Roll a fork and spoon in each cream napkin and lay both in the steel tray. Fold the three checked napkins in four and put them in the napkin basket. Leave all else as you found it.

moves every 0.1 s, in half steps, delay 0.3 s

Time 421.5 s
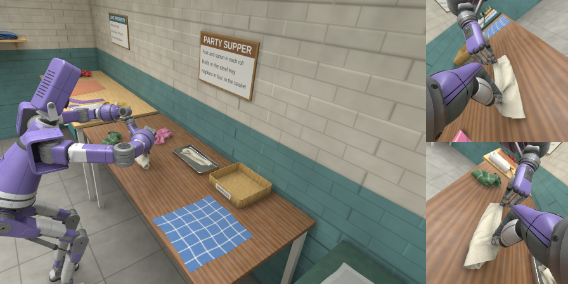C527 R414717607503600504453498588000t513538625i517550625m504548626r487547621e415662513 L392716636505600503425502566000t512461625i517450625m504451627r487453621e301678651

R515528513 L520530516503494500500
R512528510498504499500 L515530513
R509526508 L512528510500496500500
R506520505500502500500 L509522508
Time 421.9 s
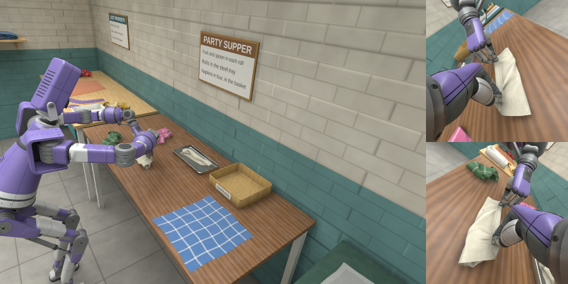C527 R417722610504600504455498589000t513538625i517550625m504548626r487547621e414665517 L397723640505600504423501564000t512461625i517450625m504451627r487453621e305680649

R505514504 L505514507
L503506503
L502502501
R501500498
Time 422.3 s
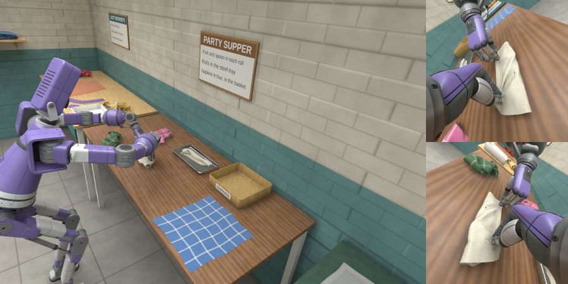C527 R419727611504600504457498590000t513538625i517550625m504548626r487547621e413668519 L399727642505600503422501562000t512461625i517449625m504451627r487453621e307682648

hold
hold
hold
R503504503499502502500 L502502501497500500500
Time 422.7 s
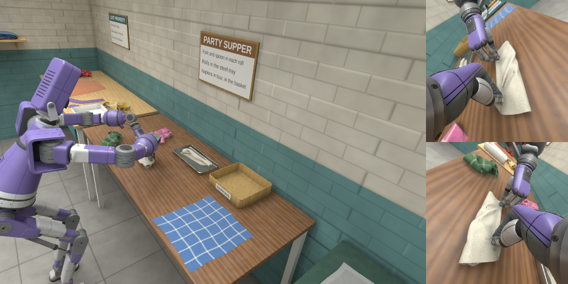C527 R419727611504600504457498590000t513538625i517550625m504548626r487547621e413668519 L399728642505600503422502562000t512461625i517449625m504451627r487453621e307682648

R506508505497502503500 L505506504496500502500
R508510506496500505500 L506508505495500503500
R508510506 L503506505496500505500
R505506504500500503500 L502504504
hold
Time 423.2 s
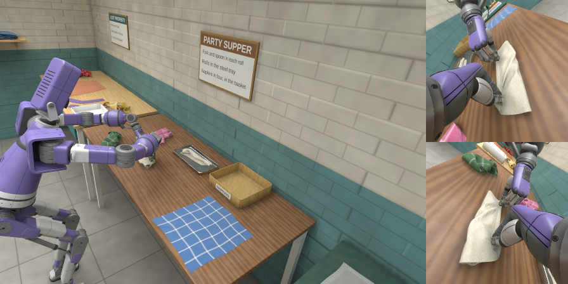C527 R420728612502600503457499590000t513538625i517550625m504548626r487547621e413669521 L400729642504600501422502562000t512461625i517450625m504451627r487453621e309682647

L500500500
hold
hold
R503500500 L500500503
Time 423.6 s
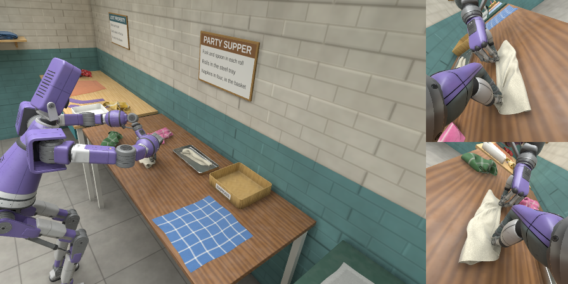C527 R421729613501600503457498590000t513538625i517550625m504548626r487547621e412670521 L400729643502600500422502563000t512461625i517450625m504451627r487453621e310682646

R505500497497500500500t504519493i503491497m501498498r500505501 L498500506t505483494i503509497m500503497r500495501
R504500495t503500498i503505500m500511499r499518502 L498500506t504502498i503494500m499488500r499483502
R504500495t501484499i503522501m500521500r498526500 L495500506t503518500i502479501m500479500r498471502
R504500495t501478499i501524499m500522500r500520500 L495500506497500500500t502522500i500478500m500477499r500481500
R504500495t500481500i501520499m500514500r502509499 L496500505t500518501i500483499r502492498
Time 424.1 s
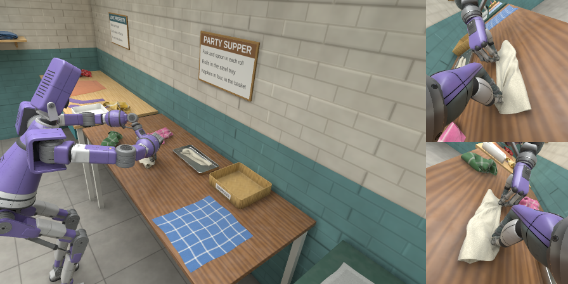C527 R421729612501600502457499590000t514539625i520552626m504551625r487554623e412670522 L400729643502600500422502562000t513460624i521448626m504448626r487447622e310682646

R504500495t500492500i500508500m500509500r502505499 L497500503t500507500i500492499r502496498
R505500497500500503500i500502500m500504500 L497500503
R505500497 L498500506r500497500
R504500495 L498500506
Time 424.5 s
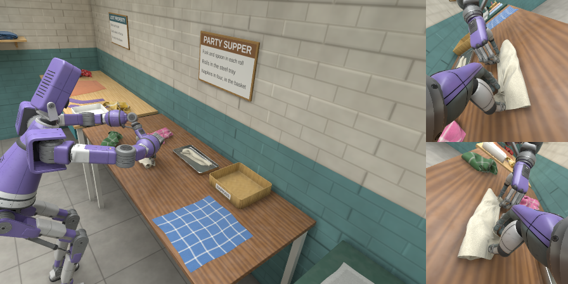C527 R422729611501600501457499590042t515518624i521576625m504573625r488574622e413670521 L399729645502600499422502562041t515481624i521426625m504425625r488427622e309682647

R505500494 L496500505
R504500495 L496500505
R504500495 L496500505
R504500495 L498500506
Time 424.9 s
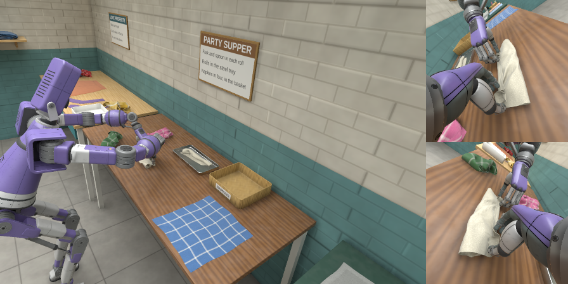C527 R423729610500600502457498590043t515518624i521576625m504575625r488576621e413670521 L398729646502600499422502562042t515482624i521424625m504425625r488424621e309682647

hold
L499500502
hold
hold
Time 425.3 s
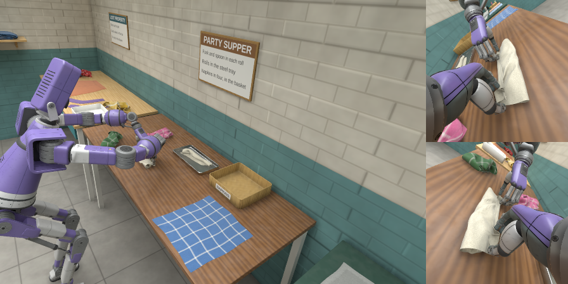C527 R424729609499600502457498590043t515518624i521576625m504575625r488576621e413670520 L397729647502600499422502562042t515482624i521424625m504425625r488424621e309682647

R504490501499504502500t500498500i500502500m500503500r500502500 L502490501499496502500t500503500i500498500m500497500r500497500
R506476502499508502500t500492500i500508500m500509500r500508500 L502478504499492502500t500508500i500492500m500492500r500492500
R507464504500510500500t500489500i500511500m500512500r500511500e505472494 L503464505500488500500t500509500i500491500m500491500r500491500e494478511
R506462502500514500500 L502462507502484501500t500507500
R502464501500522500500 L498464506499476502500r500497500
R496468499499530502500r500502500 L493468502497470500500
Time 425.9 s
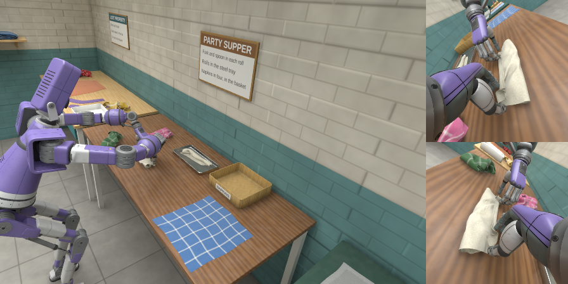C527 R425726610499600501461499592053t515513625i521581625m504581625r488581621e413667520 L398726647502600499420502559052t515487624i521419625m504419625r488419622e308680648

R489470501500534503500 L492470501497466500500
R486472501500534503500 L488474498497466500500
R482476503500536503500 L487478497497466500500
R480480502500534503500e501464486 L487480497497466500500
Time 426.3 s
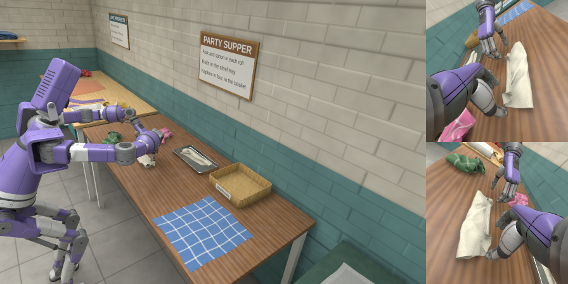C527 R425718610498600501477499597066t515507624i521587625m504587625r488588621e414661515 L397719648501600498410502544061t515492624i521415625m504415625r488414622e303677651

R477486502499534502500e499460494 L485484496499466502500
R477490502500534503500 L487490494497466500500
R476494504500536503500 L488496493497466500500e478488508
R477498502500536503500 L486500491496466502500
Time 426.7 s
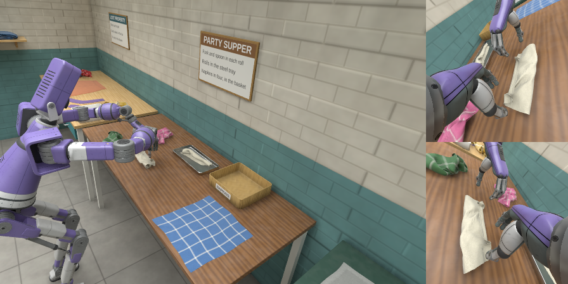C527 R421714610497600502502498600066t515506624i521587625m504588625r488588621e415654513 L394714647502600497402502520061t515492624i521415625m504415625r488414622e297675654

R477500502500534503500 L488498490496466499500
R476500504502534504500 L486500491496466499500
R475502503502534504500 L486502489496466499500
R475500503502534504500 L486500489496466499500
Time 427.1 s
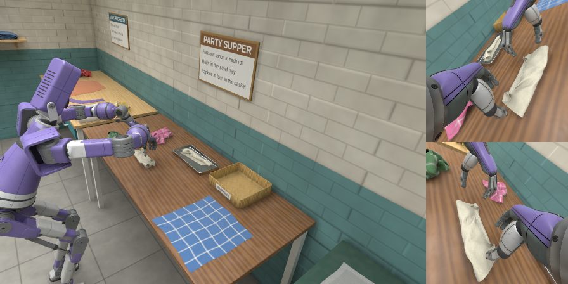C527 R416713611496600503527498596066t515506624i521587625m504588625r488588621e414650513 L392713646502600495400502495061t515492624i521415625m504415625r488414622e292674655

R477500502502532504500e497494516 L486500489497470500500
R480502502502526504500e496494517 L488500490497474500500
R483502502500520503500 L491502492497480500500
R487502500502514501500 L493500496497486500500
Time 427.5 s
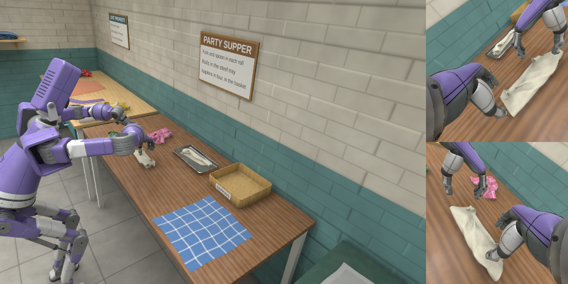C527 R411713612495600505549498587066t515506624i521587625m504588625r488588621e414649515 L389713644505600493404503471061t515492624i521415625m504415625r488414622e290675655

R494500501500508500500
R497500500 L498500499500498500500
hold
hold
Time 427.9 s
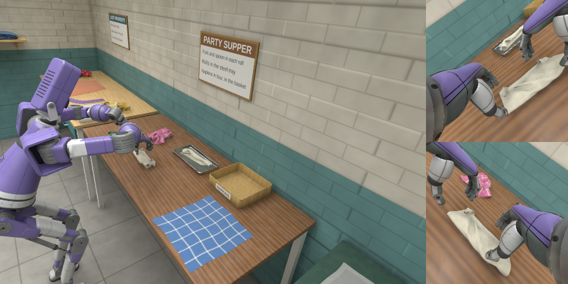C527 R408713612494600507561498580066t515506624i521587625m504588625r488588621e414649517 L387713642505600492409502459061t515492624i521415625m504415625r488414622e289675655

R497506500500502500500t500503500i500497500m500497500r500497500 L501504496t500497500i500503500m500503500r500503500
R495512503500504500500t500505500i500494500m500495500r500495500 L501510493500502500500t500495500i500505500m500505500r500505500
R492518504500508500500t500505500m500495500r500495500 L502518488500504500500t500495500i500505500m500505500r500505500
R491522505500510500500t500502500i500499500m500499500r500496500 L502522488500504500500t500495500i500505500m500505500r500505500
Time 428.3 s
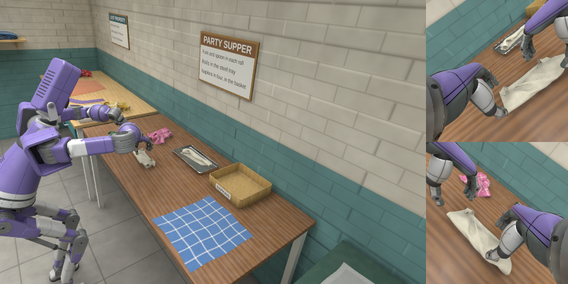C527 R407713612494600507561498579066t515507624i521587625m504587625r488588621e413649517 L387713642505600492409502459061t515492624i521415625m504415625r488414622e289675655

R491528505500510500500t500509500i500495500m500498500 L503526487500504500500t500496500r500504500
R491530505500510500500t500501500i500499500m500499500 L503528487500506500500m500501500
R491530505500510500500t500508499i500495499m500496499 L502530488t500491499i500505500m500503500
R493530505500508500500t500497500i500502500m500499500 L499532492502502501500t500499500i500501500m500501500
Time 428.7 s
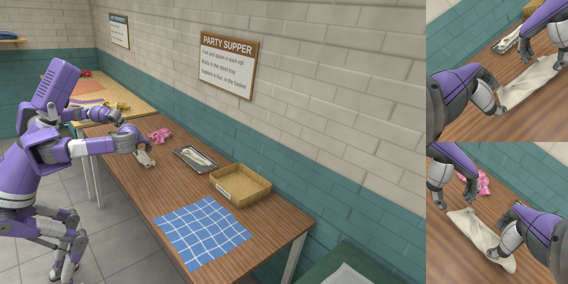C527 R406717613494600507566498575056t515511624i521582625m504583625r488582621e413651521 L387717640505600492408502461049t515486624i521422625m504422625r488421622e290677655

R495530503t500497500e497510513 L501530493
R496530502 L501530496500502500500
R499528502 L500528497
R500526500 L498526499
